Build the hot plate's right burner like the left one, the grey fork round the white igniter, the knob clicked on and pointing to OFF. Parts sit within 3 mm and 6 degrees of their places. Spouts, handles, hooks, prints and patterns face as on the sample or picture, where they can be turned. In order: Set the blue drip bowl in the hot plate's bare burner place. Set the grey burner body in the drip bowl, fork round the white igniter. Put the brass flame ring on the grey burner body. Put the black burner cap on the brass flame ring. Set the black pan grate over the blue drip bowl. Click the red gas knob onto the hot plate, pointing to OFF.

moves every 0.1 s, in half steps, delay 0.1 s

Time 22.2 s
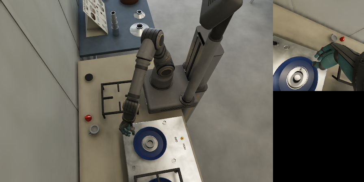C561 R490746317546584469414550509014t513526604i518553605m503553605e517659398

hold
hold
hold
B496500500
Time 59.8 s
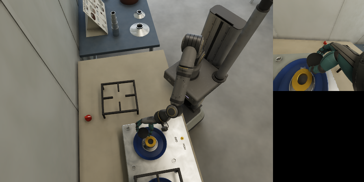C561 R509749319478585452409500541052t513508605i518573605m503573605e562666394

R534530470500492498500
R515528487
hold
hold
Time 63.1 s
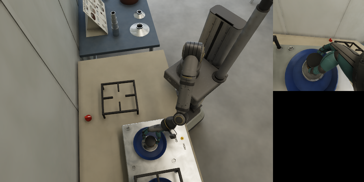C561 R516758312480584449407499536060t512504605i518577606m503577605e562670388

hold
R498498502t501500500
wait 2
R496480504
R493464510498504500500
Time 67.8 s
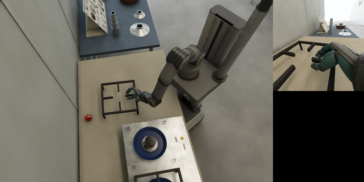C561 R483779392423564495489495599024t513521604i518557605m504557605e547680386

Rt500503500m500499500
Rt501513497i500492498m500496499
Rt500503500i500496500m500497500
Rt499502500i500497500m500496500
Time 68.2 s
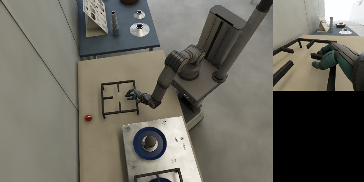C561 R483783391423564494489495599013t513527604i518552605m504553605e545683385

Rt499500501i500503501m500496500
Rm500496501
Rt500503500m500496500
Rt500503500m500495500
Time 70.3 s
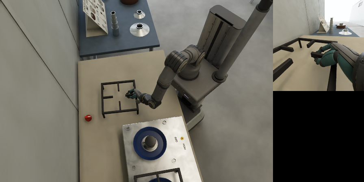C561 R483782391423564495488493599000t514541601i522546603m504535601e546683385

R503428482516490533500t503521488
R505416462514480531500
R506406440510470525500t502520489i495486493m500498499
R507400424505464514500
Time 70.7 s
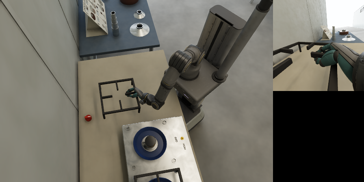C561 R483770388415552495483482597000t515542601i522546603m505536602e550681383

R508406412501458508500
R511416407500456506500
R513430407498454504500
R517442409498452504500t502520489i494486493m500499500
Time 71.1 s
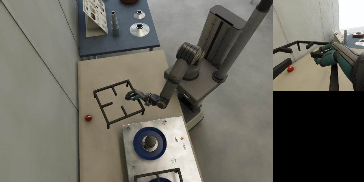C561 R484756373416549476462479590000t515541601i523545603m504536602e558672387

R518454413498452504500
R520460417498452504500
R522464419498452502500t504521487i501486493m500503502
R525466426498452502500t505522487
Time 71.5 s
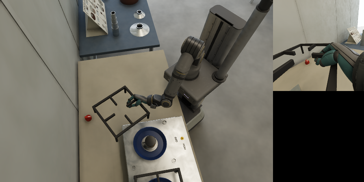C561 R487749357426549454439479577000t513540602i514547603m504533600e562667392

R527472432498452502500
R529478436498452502500t505522487
R531484438496450502500
R534488442496450502500
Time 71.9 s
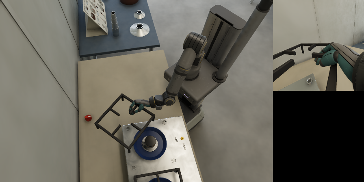C561 R492745344441549436421479557000t513541602i514547604m504533600e565664395

R536492446496452502500
R538494453496452502500m500504503
R541496457498452502500t505522487
R543494459496452502500
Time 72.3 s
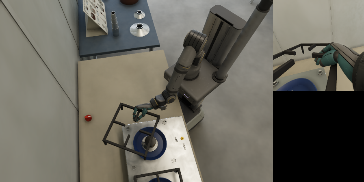C561 R498744335461549422408479533000t513541602i514547604m504533600e565663397

R547496463496452500500
R548500467496452500500t505523486
R550508472496452500500
R548522477496454500500m500505504
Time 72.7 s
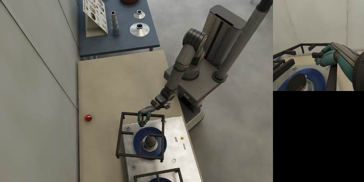C561 R506745328483549414402479507000t513541602i514547604m504533600e564663399

R541534483496462500500
R529540490496474500500t506523486
R516534497
R506520500
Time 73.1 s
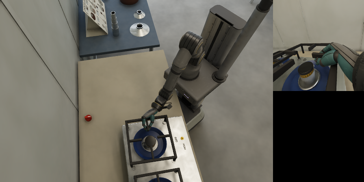C561 R513751324501549413403480488000t513541601i514547604m504533600e561665397

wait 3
R500494502496500500500
Rm499506504
R500498504
R500504504498498500500
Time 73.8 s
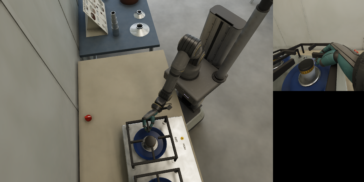C561 R514753324502548412403479487000t513541601i514548604m504533600e559667395

R500512504500498502500i503484493
R500514504502498502500t507523485m499506505
R502514504502500502500
R502514504502500502500
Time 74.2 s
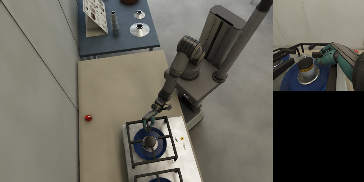C561 R514755324502549413403479485000t513543601i518548604m504534600e558668393

R502514504502500502500t506521486m500501501
R500510504t506521487m500499500
R500508504i497483492
R500508504
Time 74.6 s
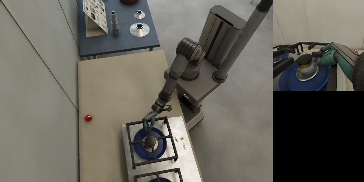C561 R514758324502552415404478485000t513543600i519548604m504536603e557669392

R500508502
R500510502e499512484
R498512500e497512484
R498514502
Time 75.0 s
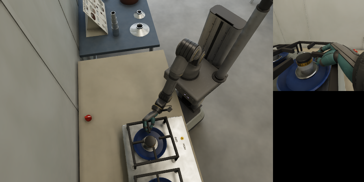C561 R515759325501552415404477485000t514543600i522547604m504536603e557670390

R498516502t505520488i495483491
hold
hold
Rt504519489i498485493m501495496
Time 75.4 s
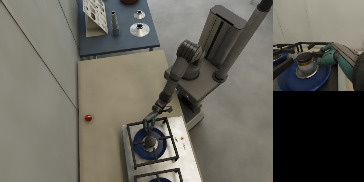C561 R515760324501553415404475484000t513544600i518547604m504536603e557671389

Rt504519489
hold
R494514506i501483492
R494504506
R494494506
R494486506
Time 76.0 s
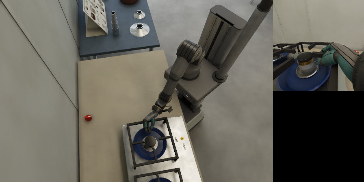C561 R515760324502553415405476483000t512544600i515548604m504534601e557671390

R496478504m500498499
R498476502m500500501
R500480502494502498500t505520488
hold
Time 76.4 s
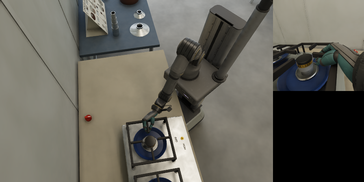C561 R514758325502552415404478484000t512543601i515548604m504532600e558669392

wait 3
Rt506521487
R500494504m500502502
hold
hold
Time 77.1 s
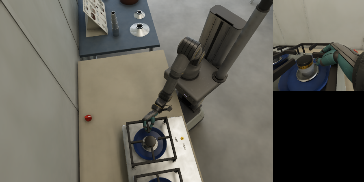C561 R514757325502552415404478485000t511543601i515548604m504532600e558668392

hold
R500498504t506521487
R502500504498498500500
R502504502
R500506502
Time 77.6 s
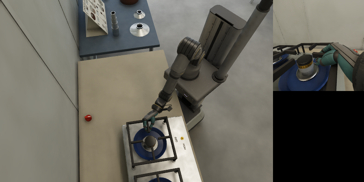C561 R515757325502552415404478484000t511543601i515548604m504532600e558668392

R500506502
R500508502
R500508504m500503502
R500508504t507521486
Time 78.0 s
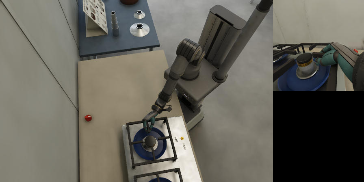C561 R515759325502552415404478484000t511543601i515548604m504532600e558670391

R500506504
R500506502
R500504502m500503503
hold
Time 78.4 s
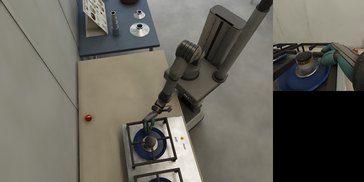C561 R515761325502553415404478484000t511544600i515548604m504532599e557671390

Rt507522486
hold
hold
R498502504500500496500t504512494i501491497m500502502
R498500504502500494500t500499500i500499500m500500499
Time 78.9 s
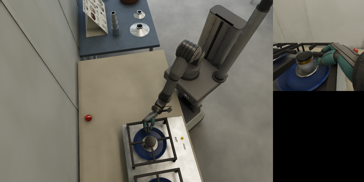C561 R515761324503553415404479484000t512544601i515548604m504532600e557671390

R498498504502500494500i500501500m500501500
R496496502503500492500t500498500i499501499m500502500
R496494502503498492500t500498500i499501499m500503501
R496492502505498492500t499497500i499502499m500504501
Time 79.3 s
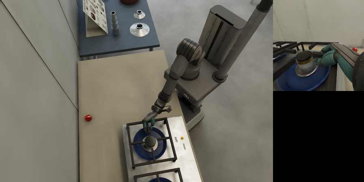C561 R515761325504556417403482483000t512542601i515551605m504532599e557669391

R496490500505498492500t500487502i501508500m500518504
R496490500505500492500t501480503i500512501m499526506
R498490500t501477504i502509501m499528506
Rt501478504i502504501m499524505
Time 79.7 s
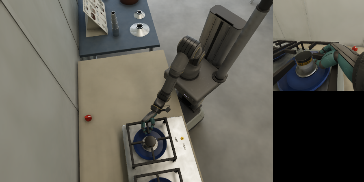C561 R514760324507558419402487482011t513531602i515560605m504549603e558668393

Rt500490501i502499500m499508501
Rt499498501i502497500m500500501
Ri501498500
hold
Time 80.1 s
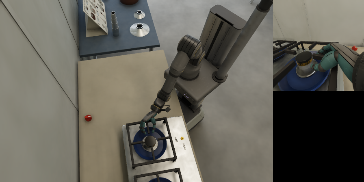C561 R514759325508558419402488482030t513518604i517560605m503562605e558667394

Rt500501500
Rm500499500
R498500500
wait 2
R498486500
R498468502
R500448502
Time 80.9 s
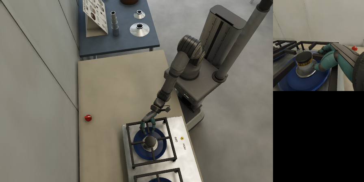C561 R514759324508558419402488482028t513519605i518560605m503560605e559667394

R500436502
R500438500
R498448500
R498466500
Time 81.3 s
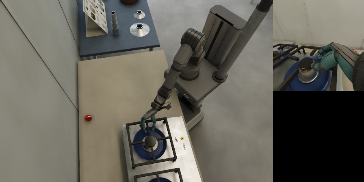C561 R514750325507558419402488482028t513519605i518560605m503560605e563662400

hold
hold
hold
hold
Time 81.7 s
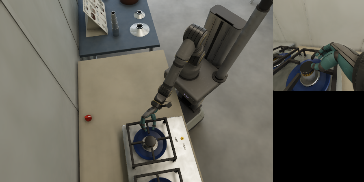C561 R514746324508558419402488482028t513519605i518560605m503560605e565661403

B502500497
B509500487
B519501472
B528501457
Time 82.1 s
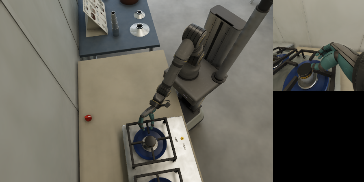C561 R510745325505558419402487485028t513519605i518560605m503560605e563661403

B536500445
B542500437
B546500431
B548500428
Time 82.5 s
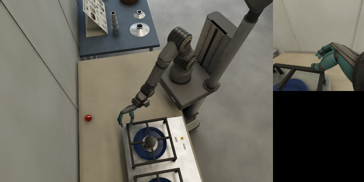C561 R479746331491558419401488502028t513519605i518560605m503560605e547661399

B547500428
B544500433
B539500440
B532500451
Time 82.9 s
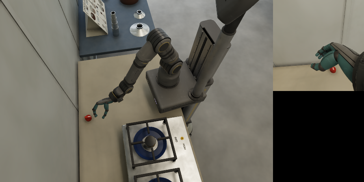C561 R444746345475558423403488522028t513519605i518560605m503560605e524661397

B524500463
B514500478
hold
hold
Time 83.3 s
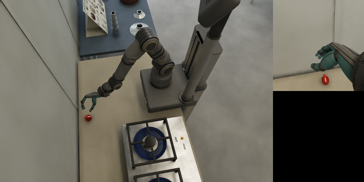C561 R428746354468558425406488531028t513519605i518560605m503560605e512661399

hold
R500500502
hold
hold
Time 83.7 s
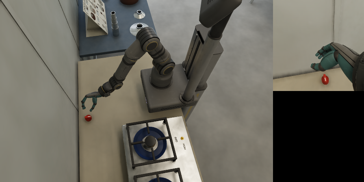C561 R429746354468558425406488531028t513519605i518560605m503560605e512661399

R492506495504508498500t500499500m500501500
R483514489508516495500t500493500i500506500m500506500
R475526480515528491500t500488500i500511500m500512500
R470534474517536487500t500487500i500513500m500513500
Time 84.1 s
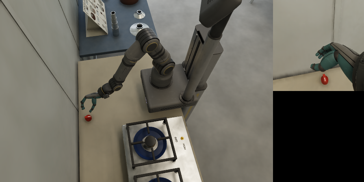C561 R428747353465561429407488536034t513516605i518563606m503563605e511661398

R470538472519540485500
R472540474519542483500
R476540476519542481500
R481540481519542481500
